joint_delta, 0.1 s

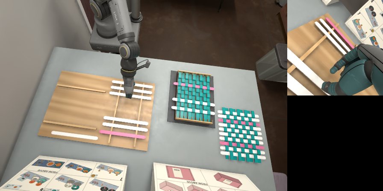R joints -51 17 -23 110 -30 25 56, 491 201 58, 0 1 -100, 100 -3 0, 11, tips 12 23 104, 13 56 105, 6 36 62. Torso joints 476. Base. Camera 717 257 690, -33 1 -94, -10 99 5

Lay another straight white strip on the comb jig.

R501503497507496492503501t500500500i500499500m500500500
